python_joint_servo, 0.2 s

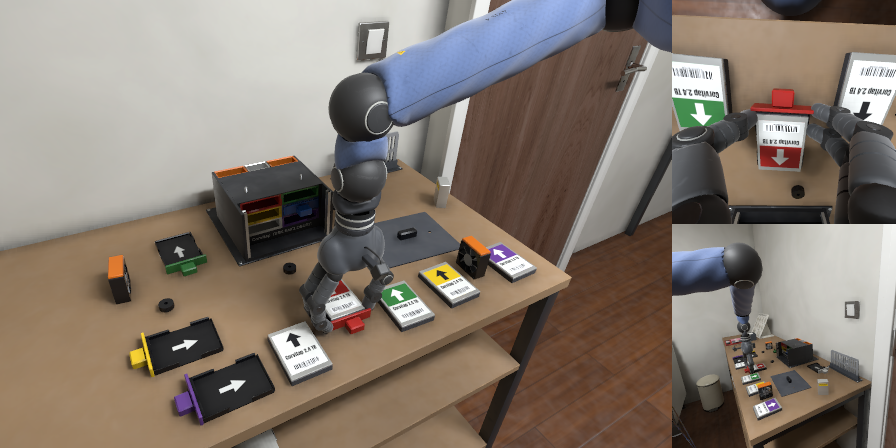R joints 95 26 -111 113 -70 -4 89, 650 -48 825, 1 2 -100, 5 100 2, 67, tips 0 -46 176, 15 44 178, -15 42 177. Torso joints 690. Base. Camera 187 274 1388, 70 -44 -56, -51 -86 4
arm.servo_j([1.661, 0.452, -1.943, 1.977, -1.220, -0.066, 1.547])
arm.gripper.move(0.067)
arm.move_thumb(0.000, -0.046, 0.176)
arm.move_index(0.015, 0.044, 0.178)
arm.move_middle(-0.015, 0.042, 0.177)
torso.move(0.690)
base.move(0.000, 0.000, 0.000)

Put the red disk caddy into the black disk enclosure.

arm.servo_j([1.694, 0.449, -1.930, 1.968, -1.225, -0.029, 1.538])
arm.gripper.move(0.051)
arm.move_thumb(0.000, -0.008, 0.165)
arm.move_index(0.015, 0.014, 0.171)
arm.move_middle(-0.015, 0.014, 0.170)
